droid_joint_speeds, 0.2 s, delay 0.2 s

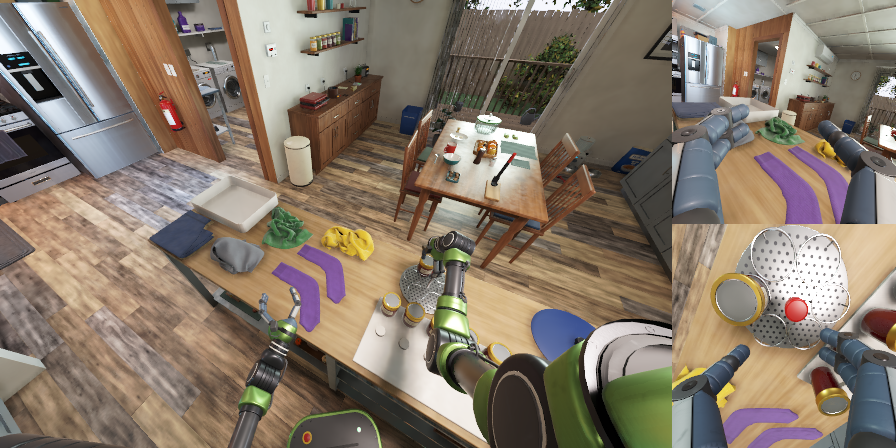R joints 28 21 80 21 -67 146, 603 -460 1034, 0 -1 -100, -100 -6 0, 77, tips 0 -47 145, 12 47 147, -12 47 147. L joints -12 -24 96 144 -36 -57, 498 144 1113, 98 15 17, 13 -99 11, 76, tips 0 47 145, 12 -46 147, -12 -47 147. Torso joints 826. Base. Camera 114 -11 1834, 70 -8 -71, -11 -99 0

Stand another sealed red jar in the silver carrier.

[-0.01, -0.64, 0.74, 0.18, -0.24, -0.27, 0.38, 0.000, 0.000, 0.000, 0.000, 0.000, 0.000, 0.000, 0.000, 0.000, 0.00, 0.00, 0.00, 0.00, 0.00, 0.00, 0.39, 0.000, 0.000, 0.000, 0.000, 0.000, 0.000, 0.000, 0.000, 0.000, 0.000, 0.000, 0.000, 0.00]
